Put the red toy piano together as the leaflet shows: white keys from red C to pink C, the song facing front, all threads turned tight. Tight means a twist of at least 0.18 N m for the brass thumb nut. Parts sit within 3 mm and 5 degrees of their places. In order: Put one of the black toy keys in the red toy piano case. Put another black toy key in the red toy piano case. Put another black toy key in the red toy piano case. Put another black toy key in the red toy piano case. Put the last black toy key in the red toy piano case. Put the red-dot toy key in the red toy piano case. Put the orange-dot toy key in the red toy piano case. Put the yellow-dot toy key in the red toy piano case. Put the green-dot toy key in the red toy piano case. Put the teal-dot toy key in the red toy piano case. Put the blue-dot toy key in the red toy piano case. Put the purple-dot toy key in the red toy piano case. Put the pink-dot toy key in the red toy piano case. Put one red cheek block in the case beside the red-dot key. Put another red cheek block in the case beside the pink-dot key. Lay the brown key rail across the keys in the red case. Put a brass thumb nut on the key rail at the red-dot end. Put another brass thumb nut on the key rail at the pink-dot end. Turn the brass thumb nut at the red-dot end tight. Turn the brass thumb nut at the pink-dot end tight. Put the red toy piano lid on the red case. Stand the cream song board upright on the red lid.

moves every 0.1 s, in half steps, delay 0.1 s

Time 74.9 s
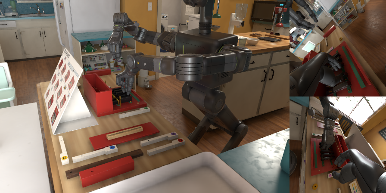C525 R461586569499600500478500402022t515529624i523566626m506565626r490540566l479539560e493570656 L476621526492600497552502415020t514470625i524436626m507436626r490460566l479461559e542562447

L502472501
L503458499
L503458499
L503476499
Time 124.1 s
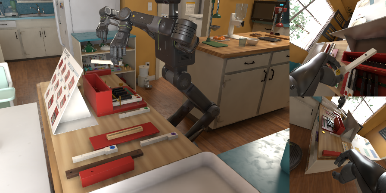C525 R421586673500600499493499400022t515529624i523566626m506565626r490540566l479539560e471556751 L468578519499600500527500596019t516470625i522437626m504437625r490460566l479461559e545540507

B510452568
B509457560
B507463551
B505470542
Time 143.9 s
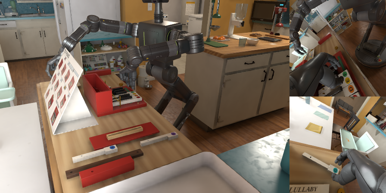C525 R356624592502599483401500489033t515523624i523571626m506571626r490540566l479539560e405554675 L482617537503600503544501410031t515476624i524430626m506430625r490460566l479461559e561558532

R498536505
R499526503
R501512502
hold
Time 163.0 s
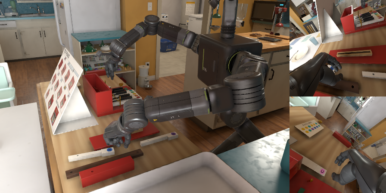C525 R448618573500600500453500589030t516524624i524569625m506569626r490540566l479539560e510547609 L482626419513597520584500446012t515467624i524440626m506439625r490460567l479461559e569560390

hold
R495490514 L499488502499508502500t500503500i500497500m500497500
R487482530 L493480504495520503500t500508500i500492500m500492500
R471482559 L481484505489534507500t500508500i500492500
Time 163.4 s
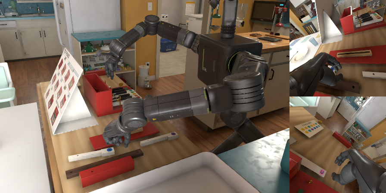C525 R448617575500600500453500588030t516524624i524569625m506569626r490540566l479539560e510547609 L481625418513597519582500443016t515468624i524438625m506438625r490460567l479461559e569560390

R461490576 L470496505488542509500m500495500
R462496571498498500500 L466502502489546513500
R474498552 L467500500489548515500
R488498528 L470496495489548515500
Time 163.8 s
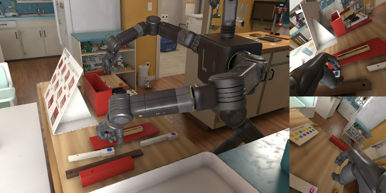C525 R440616588500600499453501588030t516524624i524569625m506569626r490540566l479539560e512548614 L475624419510599508562500422029t515475624i524431625m506431625r490460567l479461559e560562395

L476492494491546515500e448508540
Re499496496 L484498494493540512500
L490502494494528510500
L497504497498516507500
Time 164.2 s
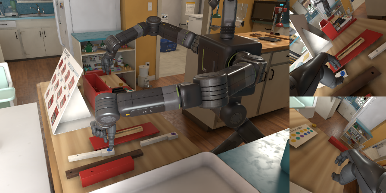C525 R439616590500600500453500588030t516524624i524569625m506569626r490540566l479539560e513549615 L470624417502600501536500407029t515475624i524431625m506431625r490460567l479461559e550565402

hold
hold
R502498500
hold
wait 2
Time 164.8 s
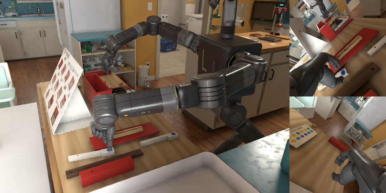C525 R439616590500600500453500588030t516524624i524569625m506569626r490540566l479539560e513548615 L469625417500600500532500405029t515475624i524431625m506431625r490460567l479461559e549566403

hold
hold
L502498500
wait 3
L504510499
L504520499
L504524499500500498500
L504520499
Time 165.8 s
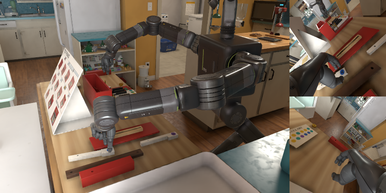C525 R439616590500600500453500588030t516524624i524569625m506569626r490540566l479539560e513548615 L470627417500600500532500405029t515475624i524431625m506431625r490460567l479461559e549567403

L503512497
L505506495
L505504495
L505508497
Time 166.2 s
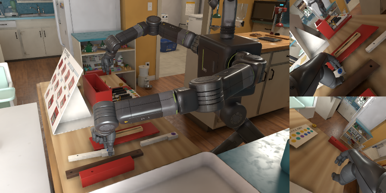C525 R439616590500600500453500588030t516524624i524569625m506569626r490540566l479539560e513548615 L470630416501600500532500405029t515475624i524431626m506431625r490460567l479461559e548569404

L502506500
hold
hold
hold
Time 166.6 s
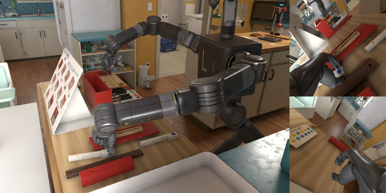C525 R439616590500600500453500588030t516524624i524569625m506569626r490540566l479539560e513548615 L470631416500600500532500405029t515475624i524431626m506432625r490460567l479461559e548569404

Lt501492500i497508500m498507500
Lm497510500
hold
Lt501492499i499505499
Lt501487498i500507498
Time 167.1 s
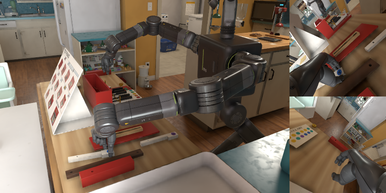C525 R439616590500600500453500588030t516524624i524569625m506569626r490540566l479539560e513548615 L470631416500600500532500405021t515473625i521437626m503437626r490460567l479461559e548569404

Lt501482497i500509498
Lt502479495i500510497
Lt502476493i500512496
Lt502474491i500514495
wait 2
L505476503t498496498i498503499
L508448506t498494497i497506498
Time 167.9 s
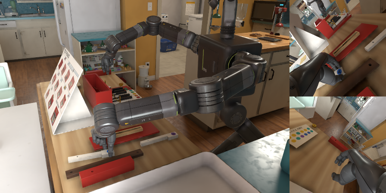C525 R439616590500600500453500588030t516524624i524569625m506569626r490540566l479539560e513548615 L470631416500600500532500405019t516470626i522437626m503436627r490460567l479461559e548569404

L512416514t498492496i497508497e517452487
L519398526500498500500t500487495i499510497e525440484
L529392540t501482494i500511497e532440480
L535400551501496498500t502478494i502512497e534446481
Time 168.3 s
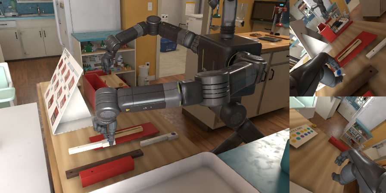C525 R439616590500600500453500588030t516524624i524569625m506569626r490540566l479539560e513548615 L472617418500600500532500405020t514472624i519438625m503437627r490460567l479461559e552561401

L540408562e533450485
L541416572501496498500e532450490
L543428582501496496500
L543432588
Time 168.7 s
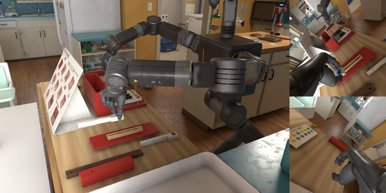C525 R439616590500600500453500588030t516524624i524569625m506569626r490540566l479539560e513548615 L479599430502600500534499406019t514470624i522437626m503435627r490460567l479461559e560550397

L540438593501498498500
L537444598503496497500e508464508
L534452603503496497500e498460517
L531456606501496498500
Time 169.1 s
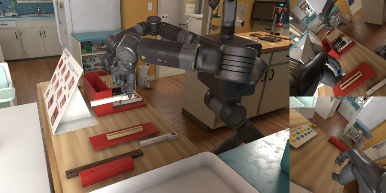C525 R439616590500600500453500588030t516524624i524569625m506569626r490540566l479539560e513548615 L487587449504600501537499407019t514470624i522437626m503435627r490460567l479461559e563543398

L527464607501496498500
L521466610501496498500e476462537
L516472614501496498500e470460547
L512476613501496498500e466460554
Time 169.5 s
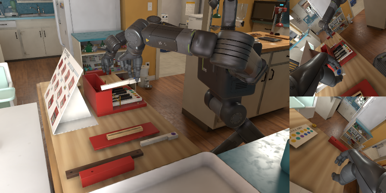C525 R439616590500600500453500588030t516524624i524569625m506569626r490540566l479539560e513548615 L492579471506600502539499408019t514470624i522437626m503435627r490460567l479461559e560535404

L506482616503496497500e459468560
L500484615503496497500e457470566
L495492613501496498500e454476573
L489498612501496498500e454480582
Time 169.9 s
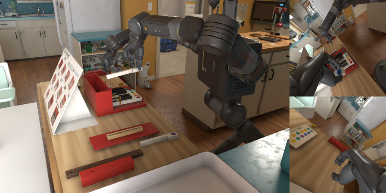C525 R439616590500600500453500588030t516524624i524569625m506569626r490540566l479539560e513548615 L493575495508600503542499409019t514470624i522437626m503435627r490460567l479461559e552527416

L485506611501496498500e453488586
L478514611502496500500e448504587
L473524608502496500500e445524584
L470534602504496499500e447532585
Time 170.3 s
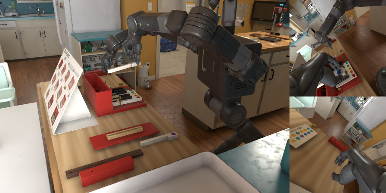C525 R439616590500600500453500588030t516524624i524569625m506569626r490540566l479539560e513548615 L489577518510599503544498410019t514470624i522437626m503435627r490460567l479461559e543525433

L466548593503496497500e452536588
L463560583e457542585
L466578570e455568569
L471590557e458590548
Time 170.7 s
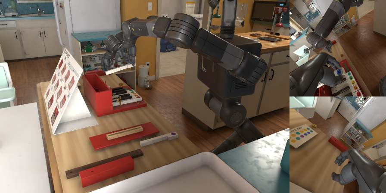C525 R439616590500600500453500588030t516524624i524569625m506569626r490540566l479539560e513548615 L482586538512599505546499411019t514470624i522437626m503435627r490460567l479461559e533532451

L477598539e460602531
L483596523500498502500e470604520
L492578510e481586507
L499552504e490560502
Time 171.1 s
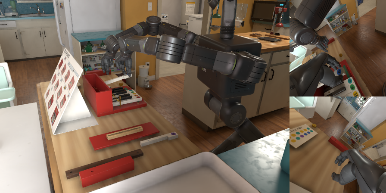C525 R439616590500600500453500588030t516524624i524569625m506569626r490540566l479539560e513548615 L477606547512599505547499411019t514470624i522437626m503435627r490460567l479461559e525551458

L504528499
hold
hold
hold
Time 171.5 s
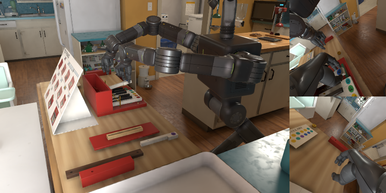C525 R439616590500600499453500588030t516524624i524569625m506569626r490540566l479539560e513548615 L476613548512599505547499412019t514470624i522437626m503435627r490460567l479461559e524559458

L501498498
hold
L501498498
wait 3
L503500497501498504500
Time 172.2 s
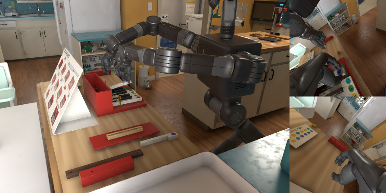C525 R439616590500600500453500588030t516524624i524569625m506569626r490540566l479539560e513548615 L476613548512599505547499412019t514470624i522437626m503435627r490460567l479461559e524559458

L505500497502494508500e501504487
L506502499504492509500
L506502500504492507500e501508487
L506502499504494507500
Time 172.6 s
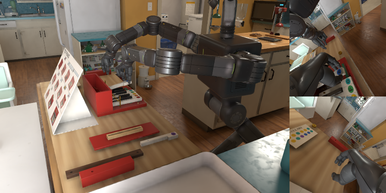C525 R439616590500600499453500588030t516524624i524569625m506569626r490540566l479539560e513548615 L476614548507599507550503414019t514470624i522437626m503435627r490460567l479461559e524559456

L506500499503496505500e500514490
L503500497
L504504499e498520500
L502506500e499520502
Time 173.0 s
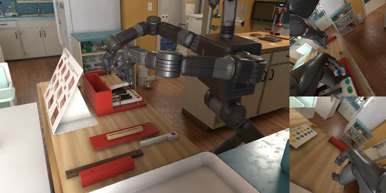C525 R439616590500600500453500588030t516524624i524569625m506569626r490540566l479539560e513548615 L477615548504600509552506415019t514470624i522437626m503435627r490460567l479461559e524561453

L502506500e499524502
L501504498e499520502
L503506497499500502500e499520502
L506514499496500509500e499522502
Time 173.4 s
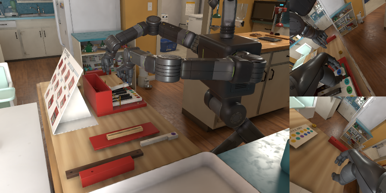C525 R439616590500600499453500588030t516524624i524569625m506569626r490540566l479539560e513548615 L477616548504600509552506415019t514470624i522437626m503435627r490460567l479461559e524565453

L509522502493500514500e500524500
L507522502495498512500e499518504
L502516501
L502512500500498502500
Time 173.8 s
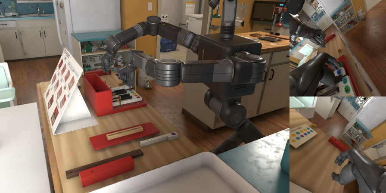C525 R439616590500600500453500588030t516524624i524569625m506569626r490540566l479539560e513548615 L477621548497600505553506415019t514470624i522437626m503435627r490460567l479461559e523569453

L502512500
L501510498
hold
hold
